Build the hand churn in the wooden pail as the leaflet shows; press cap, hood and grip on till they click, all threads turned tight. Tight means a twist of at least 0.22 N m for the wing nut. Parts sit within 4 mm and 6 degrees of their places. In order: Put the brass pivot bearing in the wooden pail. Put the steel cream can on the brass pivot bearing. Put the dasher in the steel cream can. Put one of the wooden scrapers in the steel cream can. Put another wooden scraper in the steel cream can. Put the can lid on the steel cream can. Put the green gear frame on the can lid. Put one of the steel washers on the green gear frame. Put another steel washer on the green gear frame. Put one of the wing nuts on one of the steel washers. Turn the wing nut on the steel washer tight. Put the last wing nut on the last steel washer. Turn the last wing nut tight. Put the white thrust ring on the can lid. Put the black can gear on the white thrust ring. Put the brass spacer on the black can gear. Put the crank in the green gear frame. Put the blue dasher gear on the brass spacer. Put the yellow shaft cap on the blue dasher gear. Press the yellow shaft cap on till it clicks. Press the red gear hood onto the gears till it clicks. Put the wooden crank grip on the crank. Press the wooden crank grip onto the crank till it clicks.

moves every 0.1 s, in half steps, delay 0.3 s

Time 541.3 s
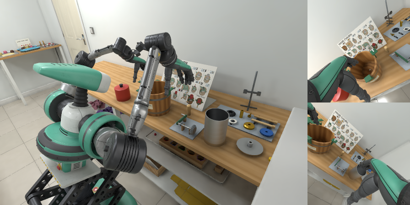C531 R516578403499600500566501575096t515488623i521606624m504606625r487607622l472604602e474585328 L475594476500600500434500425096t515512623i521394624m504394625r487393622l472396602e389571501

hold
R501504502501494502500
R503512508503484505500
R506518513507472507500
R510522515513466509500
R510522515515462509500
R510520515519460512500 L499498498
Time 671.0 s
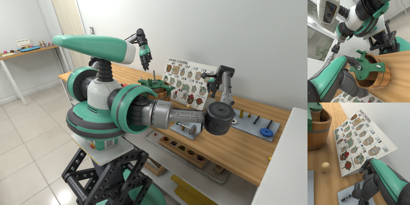C531 R573634476494600502493498600018t517523607i517569608m506543574r490540566l479540559e550598374 L479598530525596492502508600076t516499624i524407626m506408625r490460566l479461560e399581534

R519554478498482494500t501504499i501495498r500500499 L493538613492456491500e499516503
R515550486498486497500t500499501i499503501r500500501 L494534603493464493500e512512500
R507542493499492498500 L498524579497476495500
R503538498499494498500m499500501 L499516555501486497500
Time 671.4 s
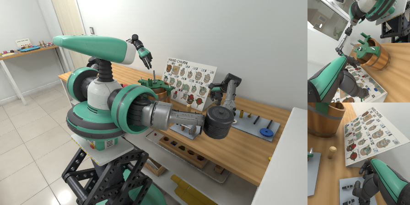C531 R579645470498600500477499597012t517527606i518564607m506543573r490540566l479540559e550602373 L478606555532594494466518592076t516499624i524407626m506408625r490460566l479461560e394586535

R502526499i500501500 L500506526502494499500
R499518498
R499508498 L502498499
hold
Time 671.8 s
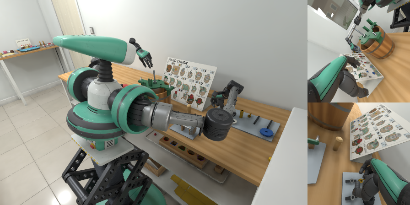C531 R581654468499600500470500595013t517527606i517567608m507543574r490540566l479540559e550605374 L477612571536593496450523584076t516499624i524407626m506408625r490460566l479461560e398588535

hold
hold
R500516500
R500534500e499504503
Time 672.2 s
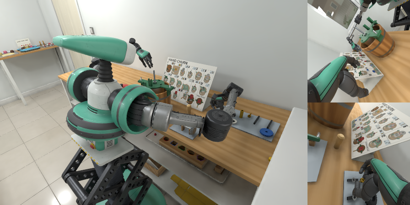C531 R581657468500600500469500595014t517527607i517567608m506543575r490540566l479540559e549605374 L478612573537593498449522583076t516499624i524407626m506408625r490460566l479461560e399588535

R500540500501500502500
R503530501
R500522500
R500512500
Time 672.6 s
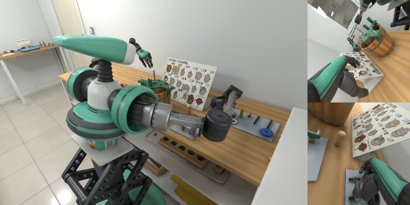C531 R581662468500600499469501595014t517527607i517567608m506543575r490540566l479540559e549606375 L478612573537593498449522583076t516499624i524407626m506408625r490460566l479461560e399588535

R500506500
hold
hold
Rt500503500i500497500
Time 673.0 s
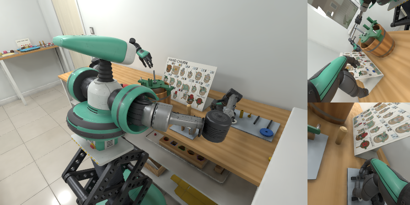C531 R581666468499600500469500595014t517527607i517567608m506543575r490540566l479540559e549607375 L478612573537593498449522583076t516499624i524407626m506408625r490460566l479461560e399588535

Rt500505500i500495500
Rt501505500
Ri501495500
Ri501495500
Rt500501500i501495500
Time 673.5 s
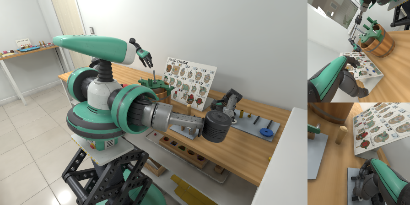C531 R581666468499600500469500595010t517529607i517565608m506543574r490540566l479540559e549608375 L478612573537593498449522583076t516499624i524407626m506408625r490460566l479461560e399588535

Rt499502500i500495500
Rt500503500i500495500
Rt500500499i500499499m500501500r500500499
Rt501502498i501497498m500500498r500500497l500500498
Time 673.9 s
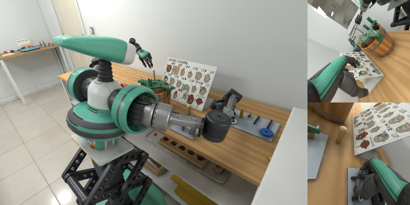C531 R581666468499600500469500595004t518532607i519559608m506543574r490540566l479540559e549608375 L478612573537593498449522583076t516499624i524407626m506408625r490460566l479461560e399588535

Rm500500497
Rt500503499i500496498m500500497r500500497l500500497
Ri500496498m500500497r500500497
Rm500500497r500500497l500500498
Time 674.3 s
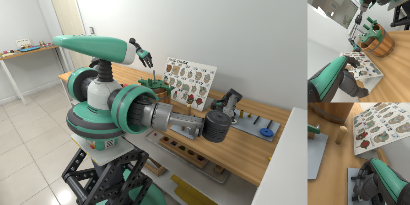C531 R581666468499600500469500595003t518533606i519558608m506543574r490540565l479540559e549608375 L478612573537593498449522583076t516499624i524407626m506408625r490460566l479461560e399588535

hold
Rm500500497r500501498l500501498
hold
R499488498
R499466498
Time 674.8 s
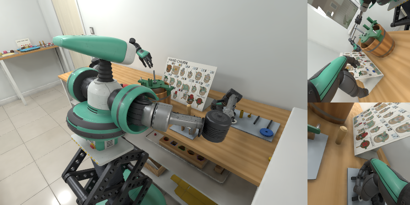C531 R581666468499600500469500595003t518533606i518558608m506543569r490540561l478540555e549608375 L478612573537593498449522583076t516499624i524407626m506408625r490460566l479461560e399588535

R493436507
R481412522
R462402538
R443402552500498500500e508470523
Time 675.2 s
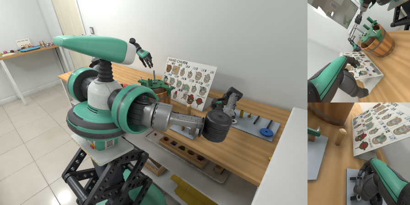C531 R581662468499600500469500595003t517533607i518558608m506543567r490541560l478541554e549607375 L478612573537593498449522583076t516499624i524407626m506408625r490460566l479461560e399588535

R430408561
R422414564500498500500
R415422563500498500500
R410424564500496500500
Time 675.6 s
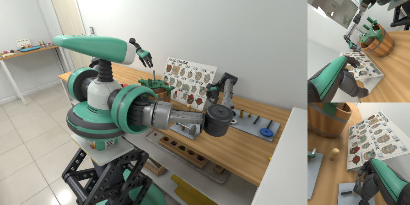C531 R573643476500600500469500595003t517533607i518558608m506543567r490541560l478541554e550602377 L478612573537593498449522583076t516499624i524407626m506408625r490460566l479461560e399587535

R406428561e503472553
R405430560500496500500
R401432557
R398434555
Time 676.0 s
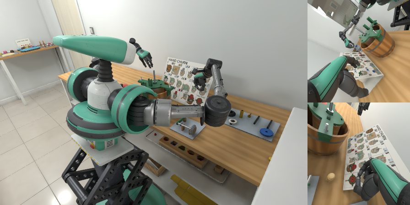C531 R558628488500600500467500595003t517533607i518558608m506543567r490541560l478541554e552598386 L478612573537593498449522583076t516499624i524407626m506408625r490460566l479461560e399587535

R394438553501498502500e490468563
R392442549501496502500e486464563
R391446548500496500500
R387448545502496499500
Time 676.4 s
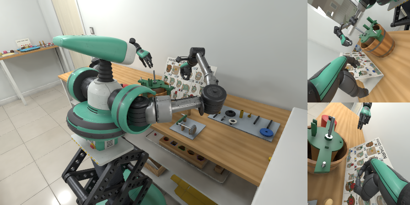C531 R535613501500600500466500594003t517533607i518558608m506543567r490541560l478541554e551592398 L478612573537593498449522583076t516499624i524407626m506408625r490460566l479461560e399588535

R383454543
R381458540500498500500
R379466536500498500500e461464565
R375474534e455462564
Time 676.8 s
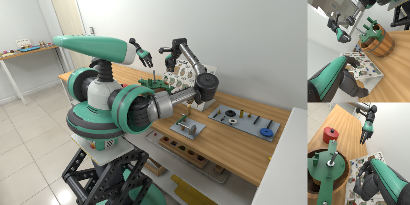C531 R513602510500600500463500593003t517533607i518558608m506543567r490541560l478541554e547585412 L478612573537593498449522583076t516499624i524407626m506408625r490460566l479461560e399588535

R374488530501498502500e453470560
R376506524501496502500e452480559
R390532517
R419560511
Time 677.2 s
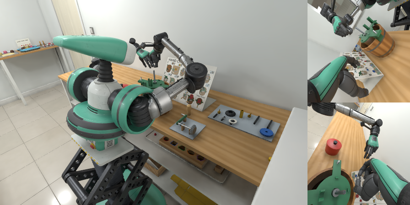C531 R488596518501600500462501593003t517533607i518558608m506543567r490541560l478541554e539577426 L478612573537593498449522583076t516499624i524407626m506408625r490460566l479461560e399588535

R454570506 L500498500
R479564501500500500500
R494542499
R499518498
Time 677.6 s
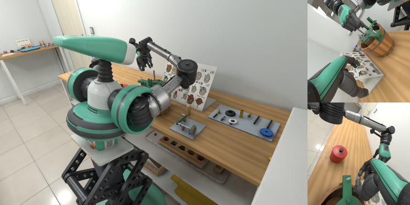C531 R468604521500600500461500592003t517533607i518558608m506543567r490541560l478541554e531576435 L477612573537593498449522583076t516499624i524407626m506408625r490460566l479461560e399588535

hold
hold
R501506502499500503500
R501512502498500504500
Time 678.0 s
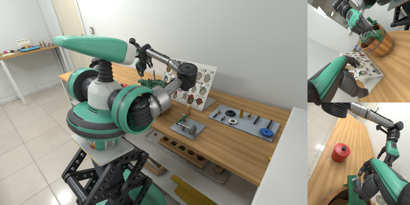C531 R466612521500600500460500592003t517533607i518558608m506543567r490541560l478541554e531580436 L478612573537593498449522583076t516499624i524407626m506408625r490460566l479461560e399588535

R503516501498500504500
R500514500
R500516500
R499516498
R500520500
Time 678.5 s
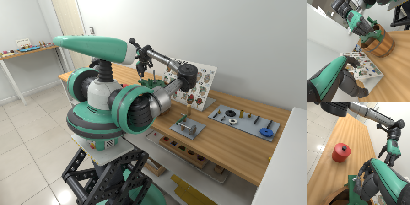C531 R466614521498600499460501592003t517533607i518558608m506543567r490541560l478541554e532582436 L478612573537593498449522583076t516499624i524407626m506408625r490460566l479461560e399588535

R500522500
R499516498
hold
hold
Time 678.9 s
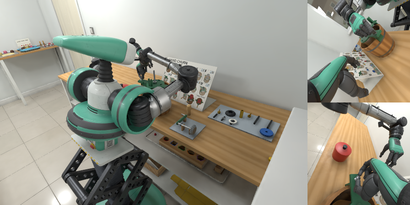C531 R466617521498600499460500592003t518533607i518558608m506543567r490541560l478541554e532584436 L477612573537593498449522583076t516499624i524407626m506408625r490460566l479461560e399588535

hold
Rt500502499i500498500
Rt501500500i500499500
Rt500499500i500501500
R500500500t500498500i500502499
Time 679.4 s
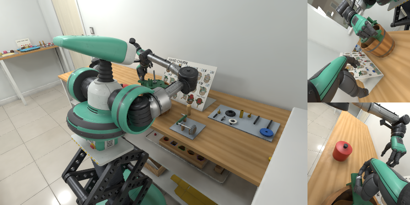C531 R466619521498600498460501592003t517533607i518558608m506543567r490541560l478541554e532585436 L478612573537593498449522583076t516499624i524407626m506408625r490460566l479461560e399588535

Rt500497500i500503500
Rt500495500i499506500m500500502r500500502l500500501
Rt500497500m500500504r500500503l500500502
Rt500499500m500500505r500500503
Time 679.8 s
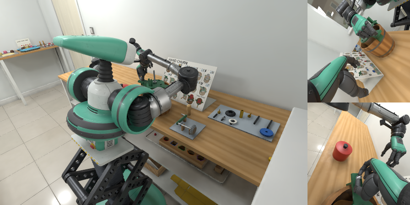C531 R466619521498600499460501592004t518532607i518558608m506543567r490541560l478541554e532585436 L478612573537593498449522583076t516499624i524407626m506408625r490460566l479461560e399588535

Ri500502500m500500505r500500503l500500502
Rm500500502
R500486500m500501502r500500502l500500502
R500464500r500500502e496478500
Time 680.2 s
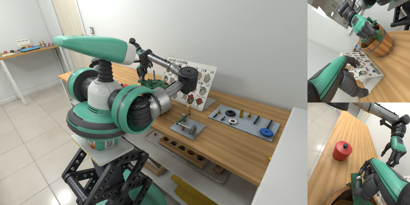C531 R466619521498600499460501592011t518528607i518564608m506543571r490541562l478541555e532585436 L478612573537593498449522583076t516499624i524407626m506408625r490460566l479461560e399588535

R504436500t500498500i500502500e493464500
R508412497m500500501r500499501l500499501
R524402490500504500500l501498502
R552406477500510500500
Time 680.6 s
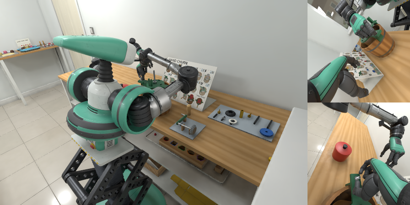C531 R466618521498600499460500592011t518528607i518566608m506543573r490541564l478541557e532583436 L478612573537593498449522583076t516499624i524407626m506408625r490460566l479461560e399588535

R585428463500518500500
R607458452500528500500e546480431
R617486445499536498500
R618504444499540498500
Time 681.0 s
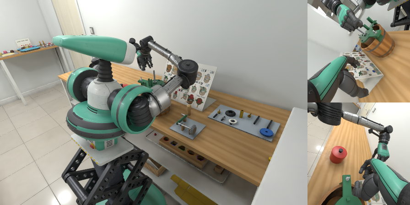C531 R472598520498600499463500593014t518527607i518567608m506544574r490540566l479539560e532575434 L477612573537593498449522583076t516499624i524407626m506408625r490460566l479461560e399587535

R618518444500544500500
R617528445500548500500
R616536444497552499500e529512415
R611540444497554499500e523512417
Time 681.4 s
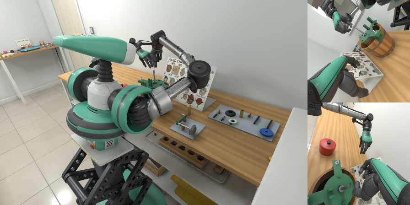C531 R494593509498600499486500599014t518527607i518567608m506544574r490540566l479539560e542574418 L478612573537593498449522583076t516499624i524407626m506408625r490460566l479461560e399588535

R609544443499556498500e517516423
R609550443499556498500e513522430
R608550446499558498500e508516434
R605554445499558498500
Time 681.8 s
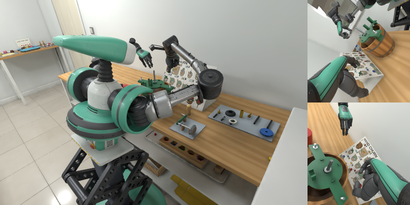C531 R518600498498600500521501598014t518527607i518567608m506544574r490540566l479539560e549577400 L478612573537593498449522583076t516499624i524407626m506408625r490460566l479461560e399588535

R602556445499558498500
R602562445497558499500
R602562445499556498500
R601566446499554498500
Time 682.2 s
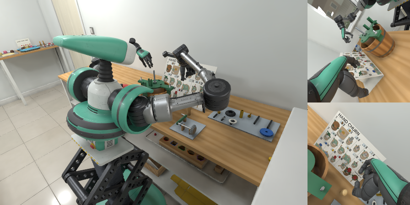C531 R540610487499600501558500581014t518527607i518567608m506544574r490540566l479539560e551581386 L478612573537593498449522583076t516499624i524407626m506408625r490460566l479461560e399587535

R598570445499552498500
R595572447499550498500e498516478
R592576447499546498500
R590578448499542498500
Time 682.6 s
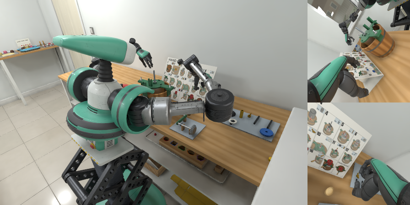C531 R558622477499600500583501556014t518527607i518567608m506544574r490540566l479539560e551587378 L478612573537593498449522583076t516499624i524407626m506408625r490460566l479461560e399588535

R581582452497536499500
R569586459499530498500
R547578470499522498500
R524562485500512500500
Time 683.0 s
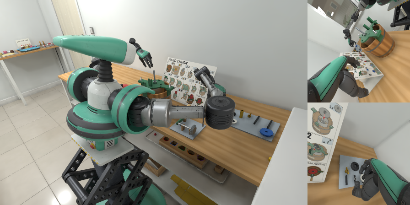C531 R578637467499600500597501526014t518527607i518567608m506544574r490540566l479539560e551591373 L478612573537593498449522583076t516499624i524407626m506408625r490460566l479461560e399588535

R507540496500506500500
hold
R500504500
hold
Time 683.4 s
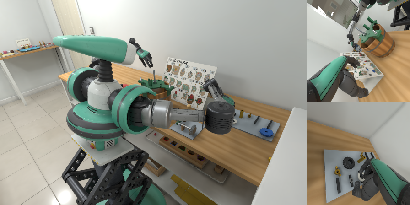C531 R590655459499600499600501506014t518527607i518567608m506544574r490540566l479539560e550596373 L478612573537593498449522583076t516499624i524407626m506408625r490460566l479461560e399588535

hold
R498516501e500498500
R498532501502498499500e500504504
R498538501e500506504
R499532498
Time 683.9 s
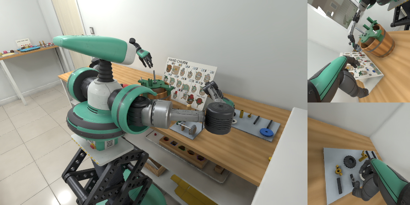C531 R591657459499600499600501505014t518527607i518567608m506544574r490540566l479539560e550597374 L478612573537593498449522583076t516499624i524407626m506408625r490460566l479461560e399588535

R499522498
R500514500
R498506501
hold
